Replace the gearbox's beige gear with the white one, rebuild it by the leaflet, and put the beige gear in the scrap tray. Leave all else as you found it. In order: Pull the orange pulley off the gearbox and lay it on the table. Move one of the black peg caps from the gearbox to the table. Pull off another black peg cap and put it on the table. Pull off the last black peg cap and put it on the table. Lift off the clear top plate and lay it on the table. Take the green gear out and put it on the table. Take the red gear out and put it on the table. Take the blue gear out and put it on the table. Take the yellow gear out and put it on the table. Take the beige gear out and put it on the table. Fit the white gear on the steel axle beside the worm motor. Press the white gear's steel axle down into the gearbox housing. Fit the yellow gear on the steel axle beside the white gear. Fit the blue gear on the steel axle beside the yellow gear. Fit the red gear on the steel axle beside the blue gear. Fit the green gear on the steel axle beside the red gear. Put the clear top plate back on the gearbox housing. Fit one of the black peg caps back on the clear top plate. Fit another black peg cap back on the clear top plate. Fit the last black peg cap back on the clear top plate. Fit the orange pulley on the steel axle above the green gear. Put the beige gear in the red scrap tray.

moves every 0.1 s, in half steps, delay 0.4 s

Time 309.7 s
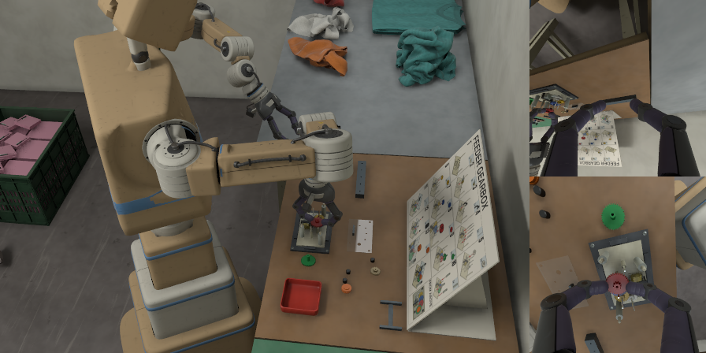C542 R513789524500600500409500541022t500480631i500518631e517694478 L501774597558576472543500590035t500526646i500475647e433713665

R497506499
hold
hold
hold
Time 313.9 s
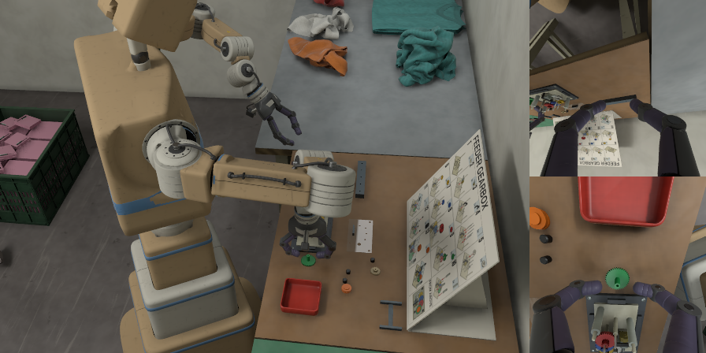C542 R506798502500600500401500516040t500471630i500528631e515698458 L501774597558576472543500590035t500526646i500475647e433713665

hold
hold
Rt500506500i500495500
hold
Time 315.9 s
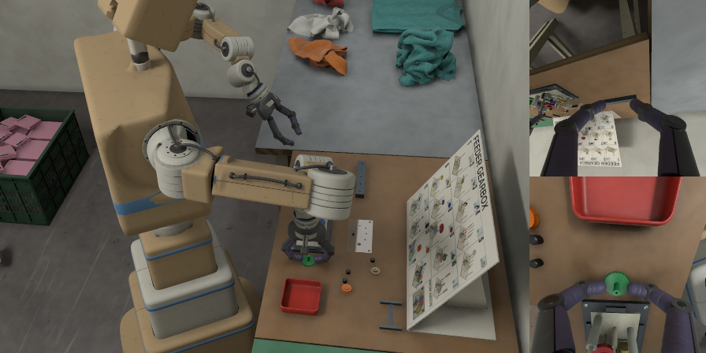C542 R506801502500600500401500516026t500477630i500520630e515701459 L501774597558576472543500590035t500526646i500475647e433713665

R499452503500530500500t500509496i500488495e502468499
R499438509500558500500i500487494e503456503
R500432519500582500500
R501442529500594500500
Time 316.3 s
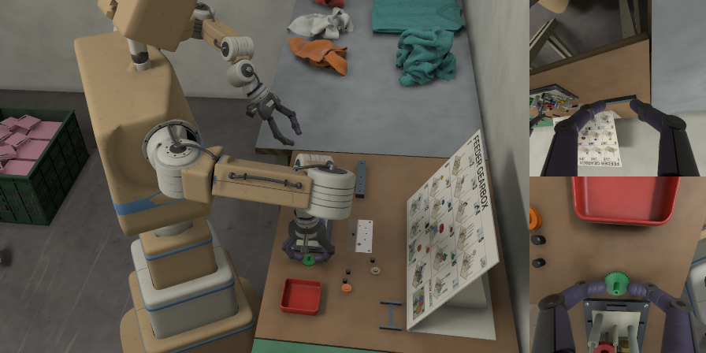C542 R506800502500600500401500517025t500477630i500519630e515700459 L501774597558576472543500590035t500526646i500475647e433713665

R504454539501598502500
R507468548501600502500e505482547 Le502500499
R507478554500596500500e504476558
R507492553498584501500e503486560
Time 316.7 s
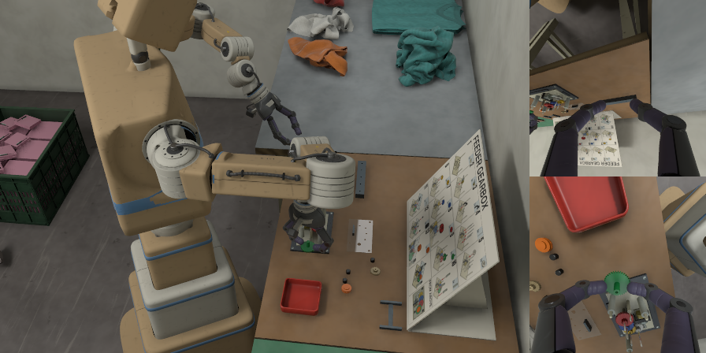C542 R507788505501600500418500557025t500478630i500520631e515693459 L501774597558576472543500590035t500526646i500475647e433713665

R505502547500570500500
R504514530502548499500
R500522513502528499500
R499516503500514500500
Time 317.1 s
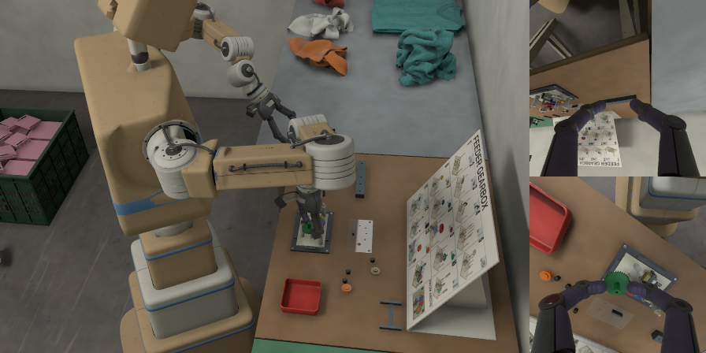C542 R508782515500600500472500596025t500478630i500520631e516688467 L501774597558576472543500590035t500526646i500475647e433713665

R497506499
hold
hold
hold
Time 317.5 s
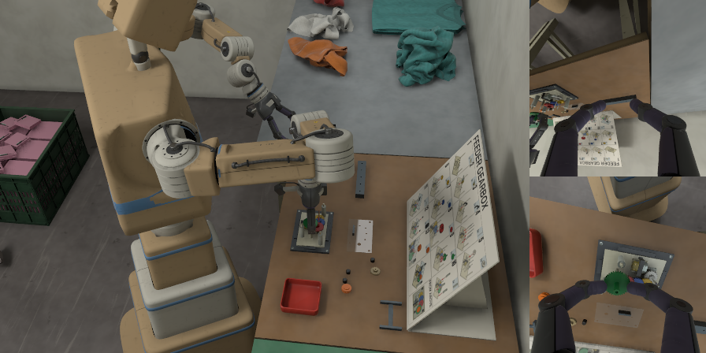C542 R509786520500600500503500600025t500478630i500520631e517691474 L501774597558576472543500590035t500526646i500475647e433713665

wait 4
R499498498
R500500500
R500504500
R499508498
R499508498
R497508499
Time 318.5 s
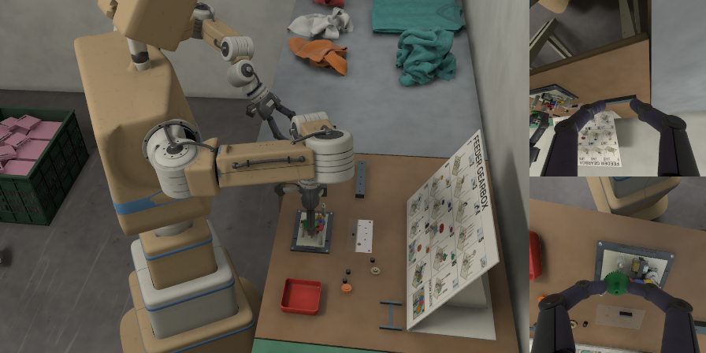C542 R509786520500600499504501600025t500478630i500520631e517691474 L501774597558576472543500590035t500526646i500475647e433713665

R497508499
R497508499
R497508499
R497508499
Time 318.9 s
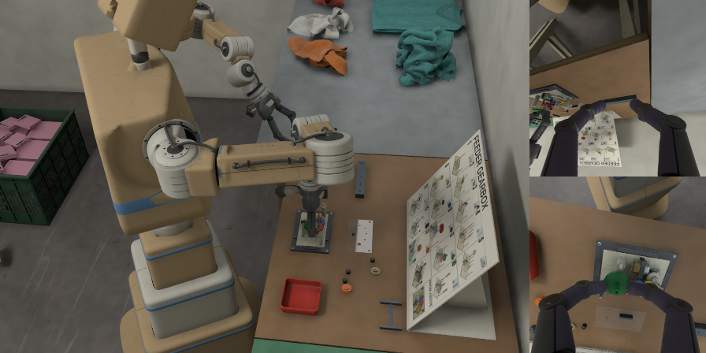C542 R510788520500600499504501600025t500478630i500520631e517693475 L501774597558576472543500590035t500526646i500475647e433713665

R499506498
hold
hold
R497498499
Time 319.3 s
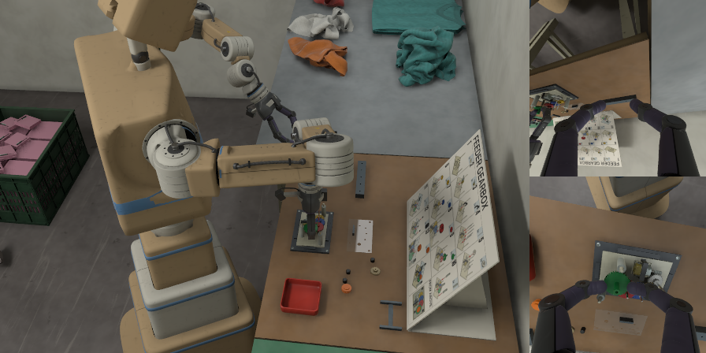C542 R510790520500600499504501600025t500478630i500520631e517694475 L501774597558576472543500590035t500526646i500475647e433713665

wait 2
Rt500507496i500490496
Rt500502499i500496499
Rt500499500i500501500
Rt500496500i500503500
Ri500504500
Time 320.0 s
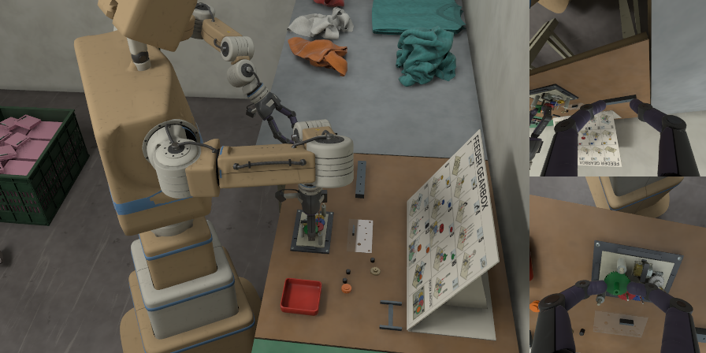C542 R510791520500600499504501600025t500478630i500520631e517695475 L501774597558576472543500590035t500526646i500475647e433713665

Rt500498500
hold
Rt500501500
hold
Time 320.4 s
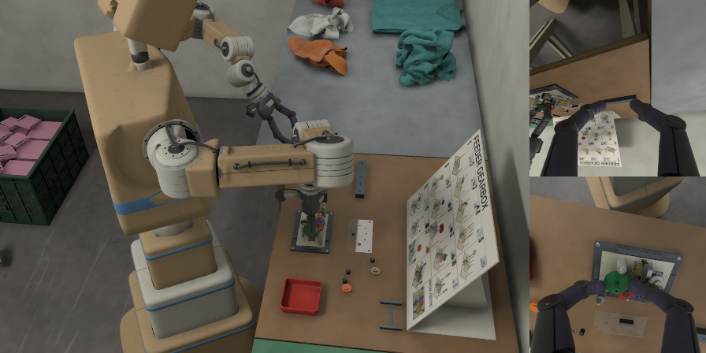C542 R510791520500600499504501600029t500475630i500521631e517695475 L501774597558576472543500590035t500526646i500475647e433713665

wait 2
R497476499
R500456500500496500500
R509448501502484499500
R521458501500466500500t500505500i500494500
R541478503500444500500
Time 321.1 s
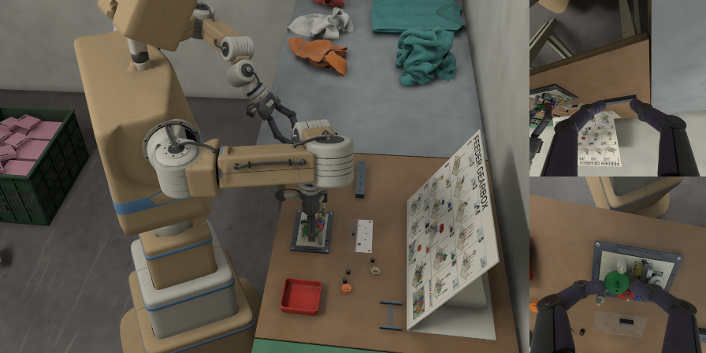C542 R510791520500600499504501600032t500475630i500524631e517695475 L501774597558576472543500590035t500526646i500475647e433713665

R559500506500426500500t500504500i500494500e499486511
R566512508500412500500t500503500i500495500e500490519
R568514507500406500500e500494525
R563518507500404500500t500503500e498498532
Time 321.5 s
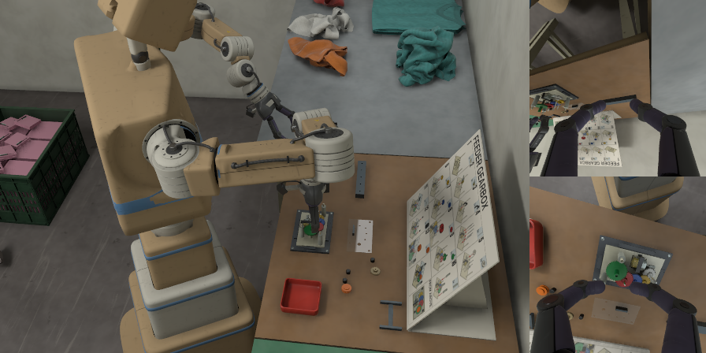C542 R512783520500600500492500600029t500476630i500523631e517689473 L501774597558576472543500590035t500526646i500475647e433713665

R563524507502404499500t500499500i500498499
R552534506501414497500t500501499i500495498
R539542504501428497500t500502500i500500499e499536530
R519542500501448497500i500501500e500538519
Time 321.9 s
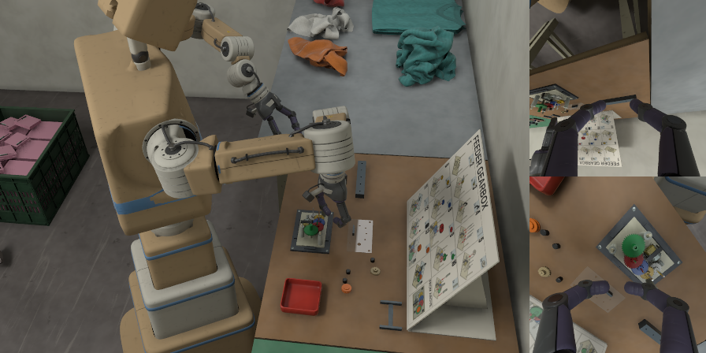C542 R523784522500600500446500584018t500481630i500516631e516687476 L501774597558576472543500590035t500526646i500475647e433713665

R506532500501468497500e500530513
R499516498499484498500
hold
hold
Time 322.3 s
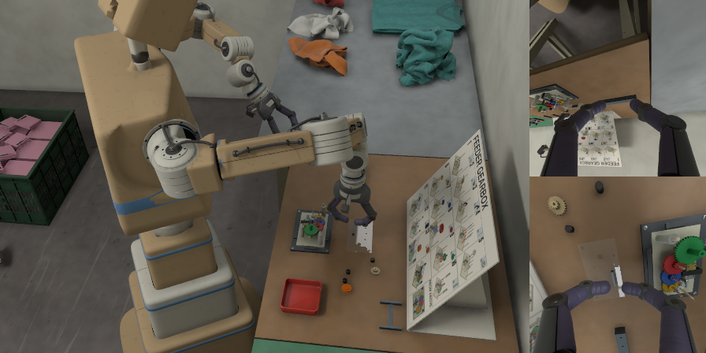C542 R536792523499600500405499531013t500483630i500513630e516690483 L501774597558576472543500590035t500526646i500475647e433713665

hold
hold
hold
hold
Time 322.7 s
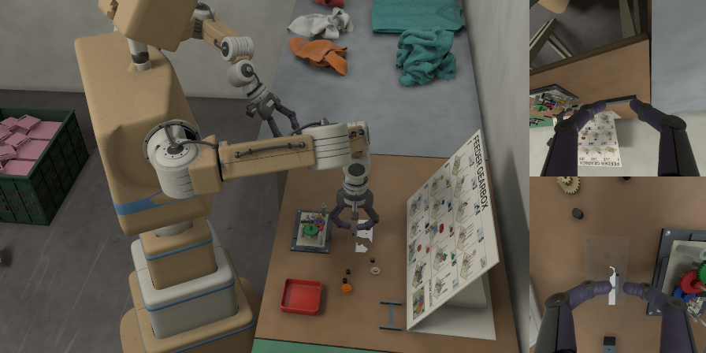C542 R537796524500600500401500516013t500484630i500514630e516694485 L501774597558576472543500590035t500526646i500475647e433713665

R497498497
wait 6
R499508498
R499518496
R497518497
R497512499
hold
R497500499
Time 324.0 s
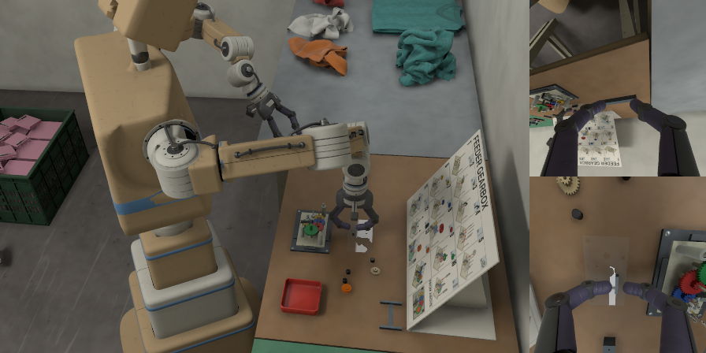C542 R537797523500600500401500516013t500484630i500514630e516694484 L501774597558576472543500590035t500526646i500475647e433713665

hold
Rt500505500i500496501
hold
Rt500504500i500495500
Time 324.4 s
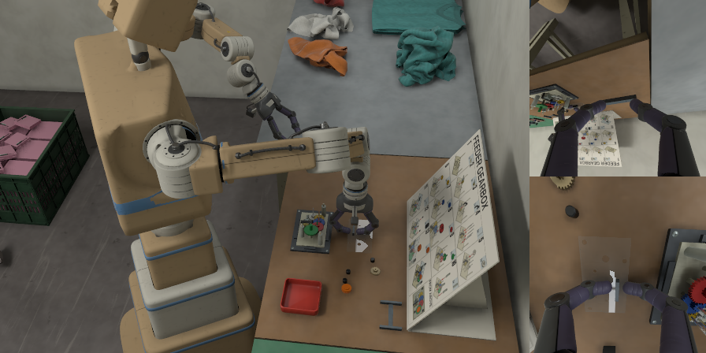C542 R537800523500600500401500516013t500484630i500514630e516696485 L501774597558576472543500590035t500526646i500475647e433713665

Rt500504500i500494500
Ri500494500
Rt500499499i500499499
Rt500504496i500491493
Rt500511492i500483487
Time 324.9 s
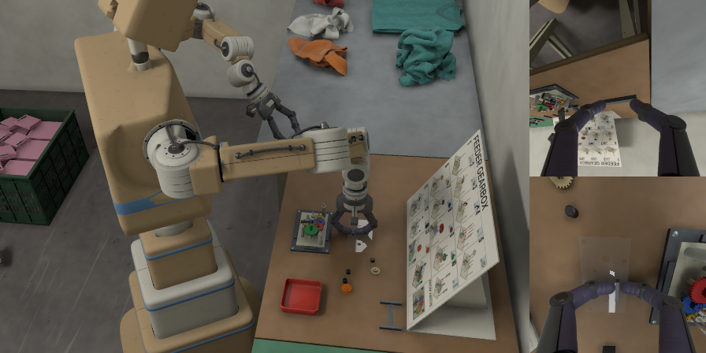C542 R537800523500600500401500516005t500489630i500511631e516696485 L501774597558576472543500590035t500526646i500475647e433713665

Rt500515490i500479484
hold
Ri500478485
Ri500478484
